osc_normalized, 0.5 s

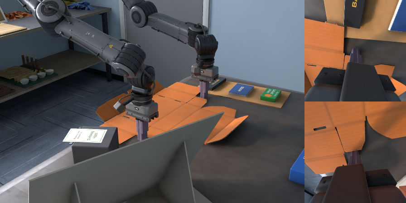R 602 -194 14, 0 -2 -100, 100 0 0, 0. L 601 198 14, 0 2 -100, 100 1 0, 0. Base. Camera 1283 -1003 631, -56 71 -42, 79 61 -3

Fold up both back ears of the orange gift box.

[-0.006, 0.060, 0.179, 0.004, -0.110, 0.005, 1.00, -0.006, -0.060, 0.184, -0.021, -0.116, -0.006, 1.00, 0.000, 0.000, 0.000]
